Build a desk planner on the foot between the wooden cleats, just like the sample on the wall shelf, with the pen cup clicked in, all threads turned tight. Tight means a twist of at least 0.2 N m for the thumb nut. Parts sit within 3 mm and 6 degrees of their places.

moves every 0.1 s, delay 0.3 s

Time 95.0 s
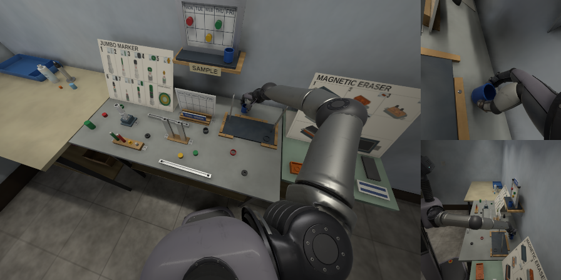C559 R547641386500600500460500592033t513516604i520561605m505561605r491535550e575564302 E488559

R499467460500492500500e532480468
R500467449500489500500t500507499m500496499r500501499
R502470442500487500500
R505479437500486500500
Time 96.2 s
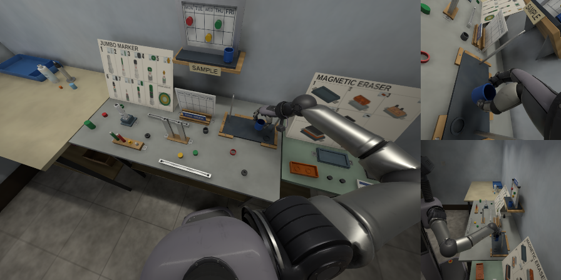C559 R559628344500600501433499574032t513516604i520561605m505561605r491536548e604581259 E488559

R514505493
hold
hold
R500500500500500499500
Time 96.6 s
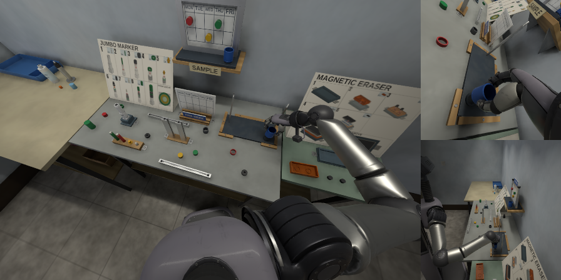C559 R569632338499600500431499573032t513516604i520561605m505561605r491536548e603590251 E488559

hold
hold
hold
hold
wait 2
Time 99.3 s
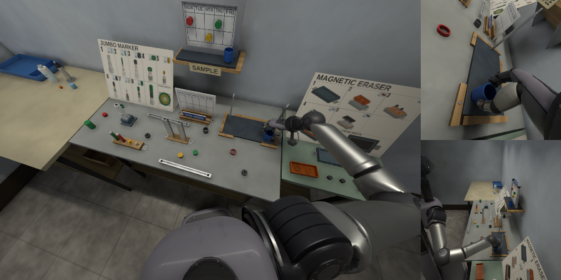C559 R569640341500600501431500572030t513517604i520559605m505560605r491536548e604588254 E488559

Re499504500
R500510500
hold
hold
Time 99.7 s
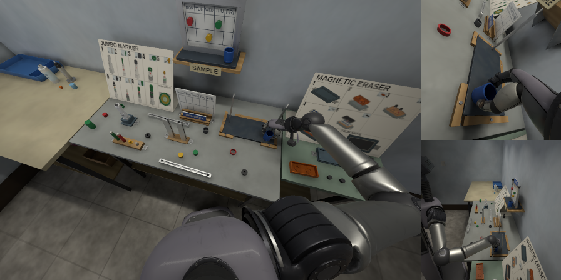C559 R569641341500600501431499572030t513516604i519559605m505559605r491536547e604588255 E488559

R500508500
R500506500
R500502500
R500498500
R500497500
R499496500
R499496500i499488497m500489496
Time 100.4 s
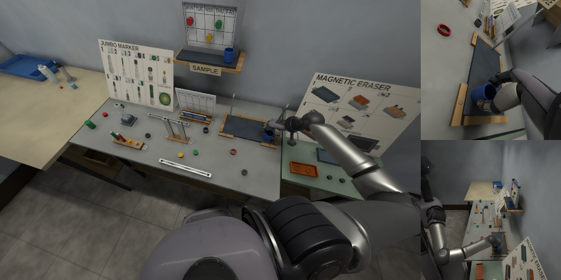C559 R569640341500600501431500572030t513516604i519559605m505559605r491536547e604589254 E488559

hold
hold
hold
Rt500512498i499494499m500494498
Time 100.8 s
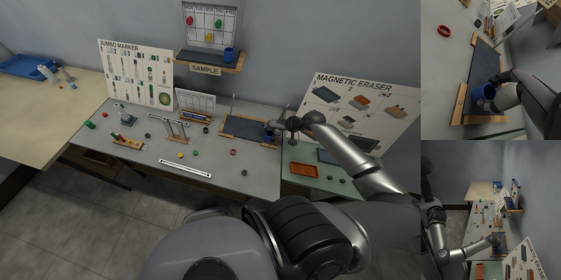C559 R569640340500600500431500572030t513517605i520560605m505560605r491536547e604589253 E488559

Rt499500500i499500500m500499500
Rt500499500i500502500m500502500
R499497500t500498500i500503500m500503500
Rt500497500i500504500m500504500
Rt500494500i500507500m500507500r500499502
Rr500499504
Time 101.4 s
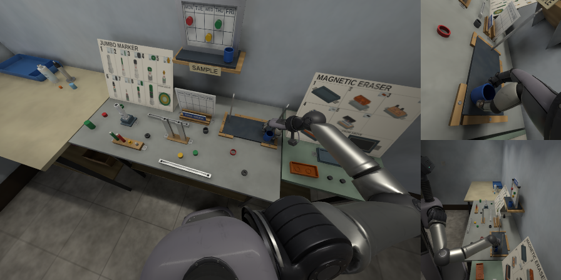C559 R569640340500600500431500573034t513515605i520561606m505561606r491536547e604589253 E488559

Rt500498500r500499505
Rr500499505
Rr500499504
hold
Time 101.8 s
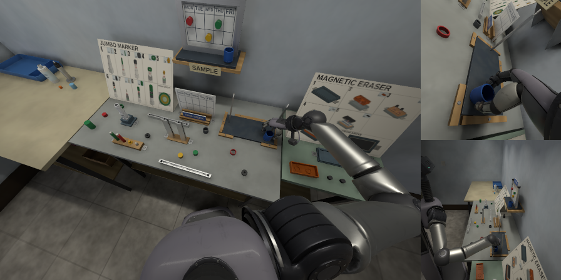C559 R569639340500600500431500573045t513510605i520568606m505568606r491535549e604588253 E488559

hold
Rr500500501
hold
R499498500
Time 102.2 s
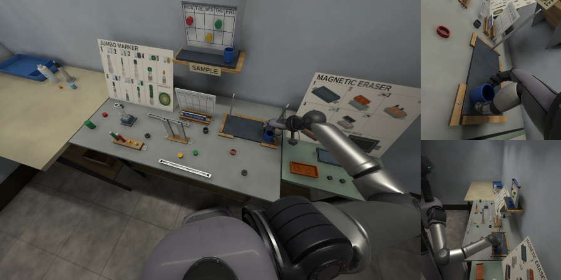C559 R569639340500600500431500572047t513510605i520569606m505569606r491534555e604588253 E488559

R499495500
R499490500
R499485499
R495482500500501500500
R488482500500502500500
R474485501500504500500t499507500i500492500m500491500
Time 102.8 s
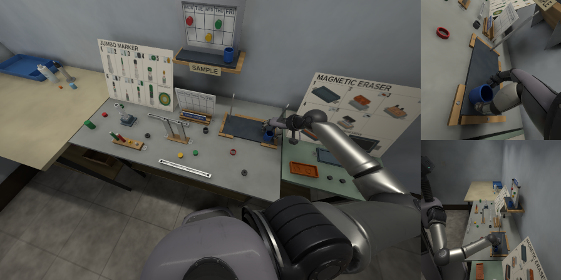C559 R569637340500600500431500572047t513510605i520569606m505569606r491534556e604588253 E488559

R458490503500506500500t500501500i500499500m500498500
R443495504500509500500t500510498i499495499m500495498r500500499
R435498504500510500500t500504500i500494500m500494500r501500500
R432499504500511500500t500504500i500495500m500495500r500500501
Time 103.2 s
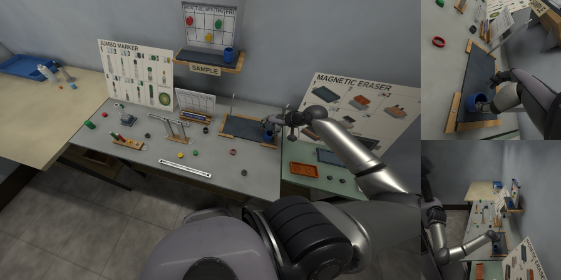C559 R562632341500600500434500575039t513513605i520565606m505564606r491534556e604585255 E488559

R430500503500511500500t500503500i500495500m500496500r500500501
R429501503500510501500t500507499i500496499m500497499r500500499
R427502502500510501500t501515496i499492498m500493498r500500497
R427502499500511502500t500502500i500499500m500499500r500500499
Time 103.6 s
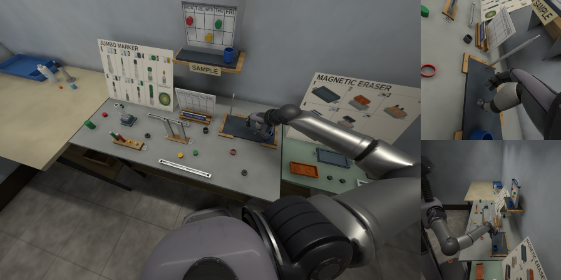C559 R541631342502600500444501583029t513518605i520560605m505559605r492534556e601566270 E488559

R428502495500513502500t499496501i500502501m500502501r500500501
R430502488501515502500t499493502
R432503481501518501500
R434504475501520501500
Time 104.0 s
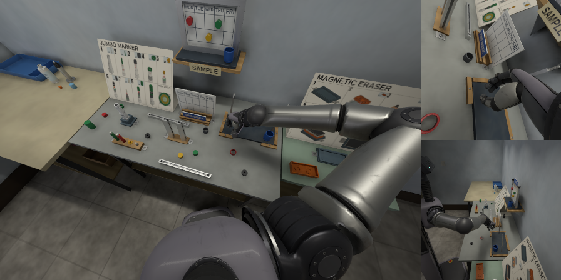C559 R521632343502600499453501588017t513526603i519555605m505556604r492534554e591554285 E488559

R435504471501520501500
R440504467500521501500
R446505461500522501500
R453505453500523501500e433511520
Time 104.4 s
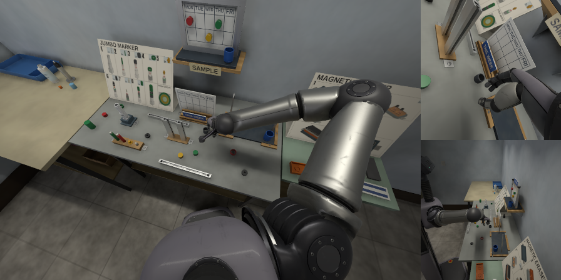C559 R496633336501600500475500597025t512521605i520558605m505558605r492534555e567552304 E488559

R460505446500524500500
R465504442500525500500
R469504441500524500500
R474503448500521500500
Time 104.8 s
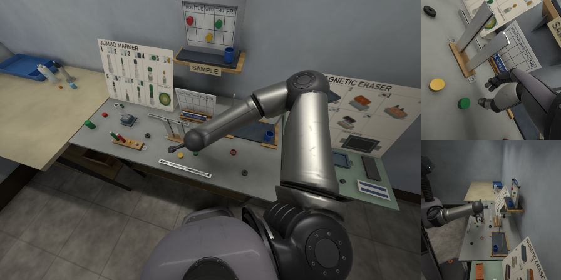C559 R482635324500600500497500600025t512521605i520558605m505558605r492534555e550553310 E488559

R481502459500516500500e456516497
R488501474500511500500
R494501486
hold
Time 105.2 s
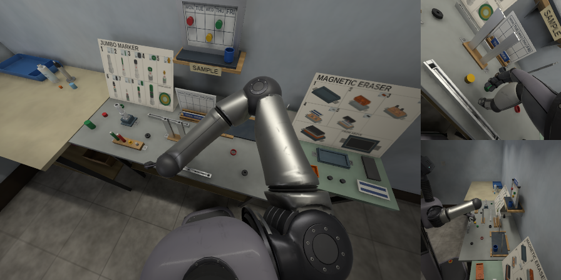C559 R471636305500600500525500597025t512521605i520558605m505558605r492534555e525559312 E488559

hold
hold
hold
hold
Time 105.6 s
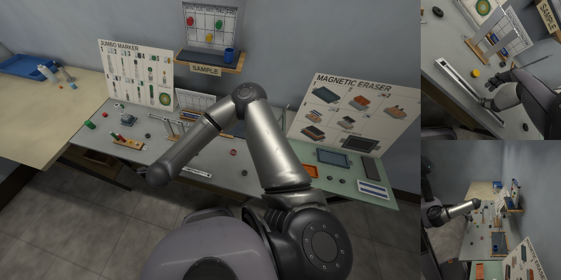C559 R469637301500600500530500595025t512521605i520558605m505558605r492534555e522561312 E488559

hold
hold
R500500499
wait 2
R501504499
R502510499
R502517499
R502521499t500502500i500499500
R502522498m500498500
R502520498t500505500i500495500m500496500
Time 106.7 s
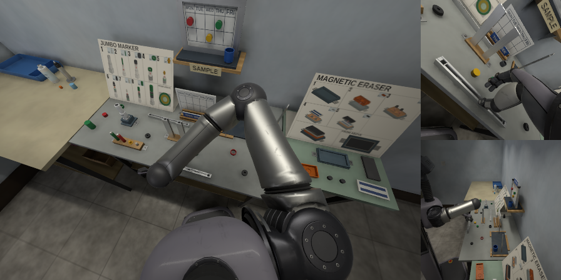C559 R470639301500600499530501595025t512521605i520558605m505558605r492534555e521563312 E488559

R501515499t500505500i500494500m500495500e498513500
R501511499t500505500i500494500m500495500e499511500
Rt500505500i500500499m500495500e499505500
R500503500t500500499m500495500
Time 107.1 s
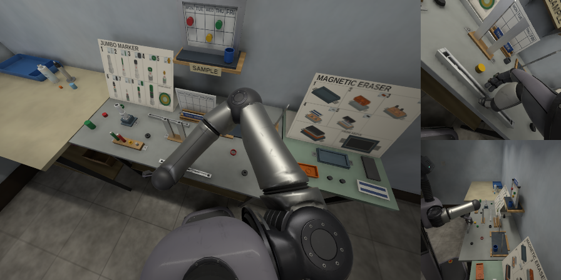C559 R471646301500600499530500595019t512524605i520555606m505556605r492534555e520566312 E488559

Rt500505498i500496499m500498499
Rt501511497i499493499m500496498r500500498
Rt502515495i499491498m500495497
R500500499m500494497r500500497
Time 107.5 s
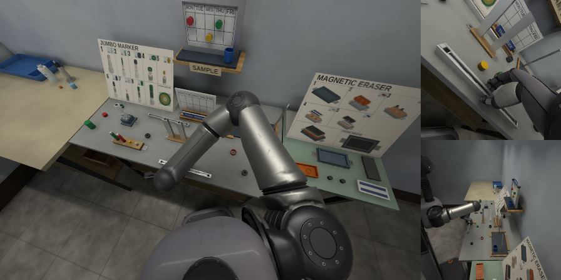C559 R471648301500600500530500595014t513526605i520553605m505552606r492534555e520568312 E488559

hold
Rr500500498
Rr500500498
hold
Rr500500498
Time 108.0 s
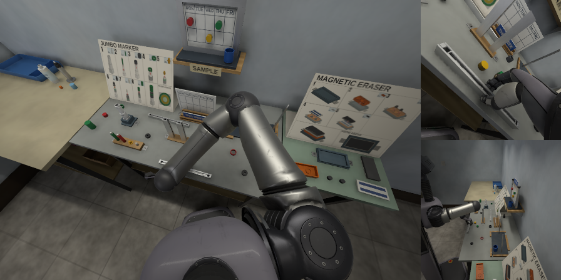C559 R471649301500600500530500595011t513528604i520551605m506552605r492534551e520568312 E488559

hold
R500499500r500500498
R500497500
R500493499
R499487499r500501499
R501481502
R504475507e513485501
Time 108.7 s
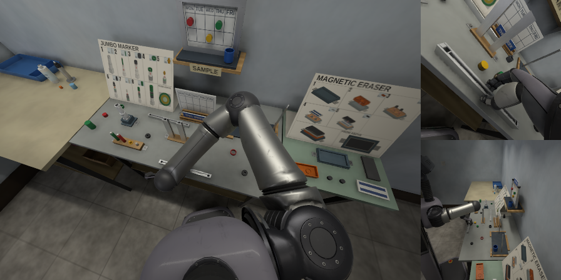C559 R471648301500600499530501595011t513528604i520551605m506552605r492534549e520567312 E488559

R509467515e524480502
R515460524t501513496r500501499
R519454531
R522451535
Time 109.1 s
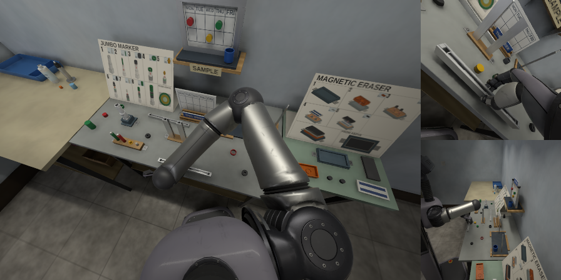C559 R471643301500600500530500595011t513528604i520551605m506552605r492535548e522564312 E488559

R522449537e548470492
R523448538e548475489
R525450537e548479487
R529453536e548483485
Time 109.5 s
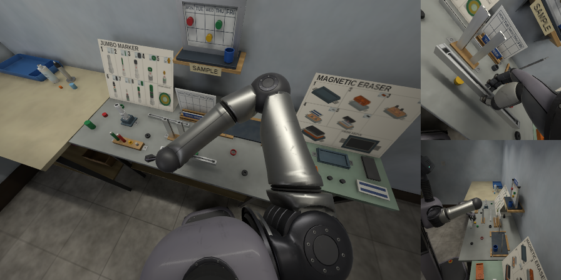C559 R477629311500600499530501595011t513527604i520551605m506552605r492536547e534554312 E488559

R536460535e550488483
R544468533e553495481
R551475532501499500500e555502478
R555479530
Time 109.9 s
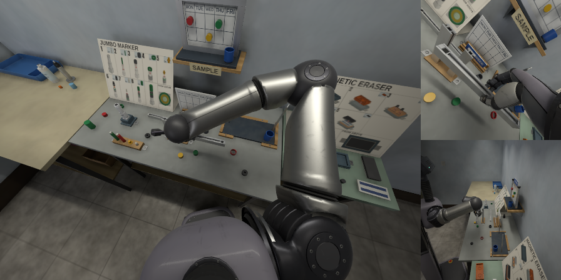C559 R485612323500600499530501595011t513527604i520551605m506552605r492536547e551546308 E488559

R557481530
R557481530
R558482529500500499500
R558482529
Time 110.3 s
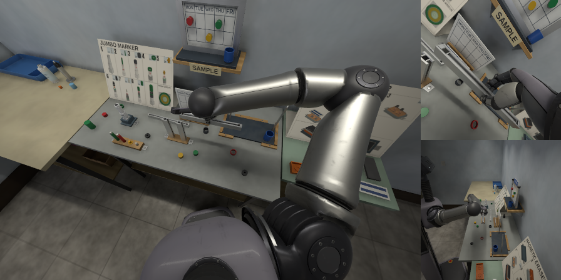C559 R501603335500600500529501596011t513527604i520551605m506552605r492536547e569546301 E488559

R558484527e534518473
R559486525
R559488523
R558489522
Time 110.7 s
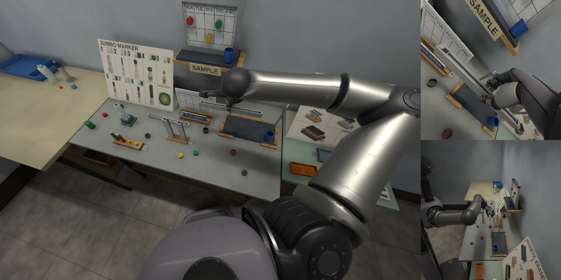C559 R523597346500600499529501596011t513527604i520551605m506552605r492536547e586550289 E488559

R550491518
R538493514
R524495509t502513496i499491497m499495498
R512497504
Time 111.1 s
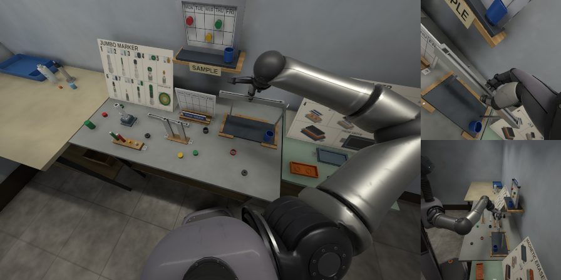C559 R542593354500600499529501596011t513527604i520551605m506552605r492536547e594556281 E488559

hold
hold
hold
hold
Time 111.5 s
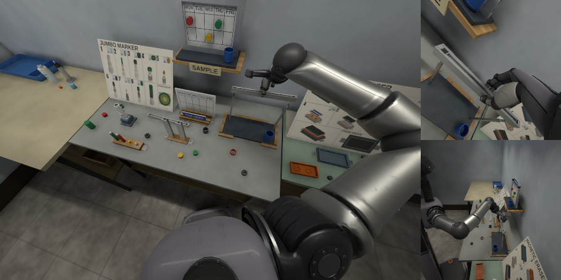C559 R551592357500600499529501596011t513527604i521551605m505552605r492536547e595557279 E488559

R499499499500499500500
hold
R499500500500500500500
R498501501501502500500
R498503501501503500500
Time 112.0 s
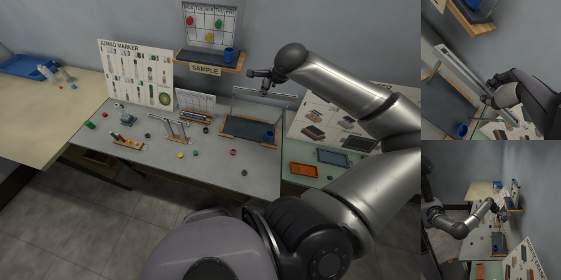C559 R551592357500600500528500596011t512527604i521551605m505552605r492536547e596557279 E488559

R498506501501503501500
R498509501
R498512501500502500500
R499514500500501500500
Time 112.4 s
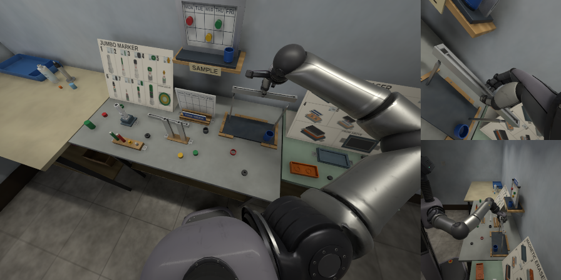C559 R551593357500600500531500595011t512527604i521551605m505552605r492536547e595557279 E488559

R499516499
R499516499
R499517499t503514496i498491497
R499521499
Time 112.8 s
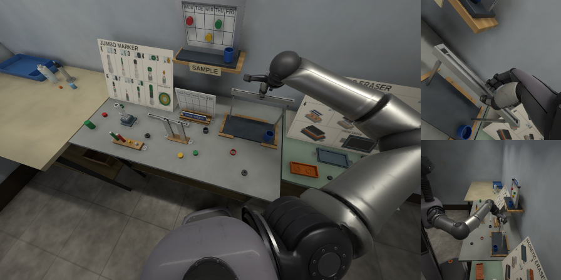C559 R551598358499600500532500595011t512527604i521551605m505552605r492536547e595558279 E488559

R499526499
R499531500
R499535499
R499537499
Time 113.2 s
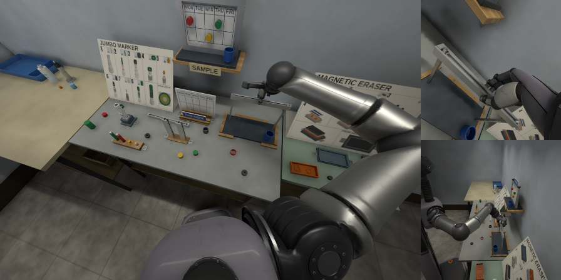C559 R551604358499600500532500595011t513527604i520551605m505552605r492536547e596559279 E488559

R499538499
R499539499e498510505
R499539499e498510505
R499539499e497511507
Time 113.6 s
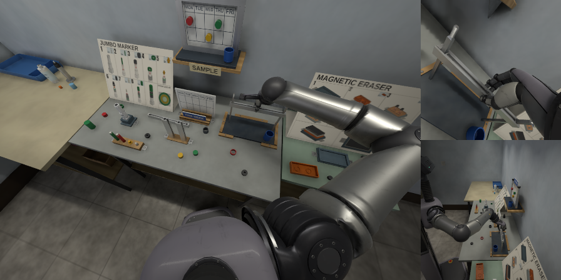C559 R551617358499600500532500595011t513527604i520550605m505552605r492536547e596562281 E488559

R499538500
R499538500
R499537499
R499532499
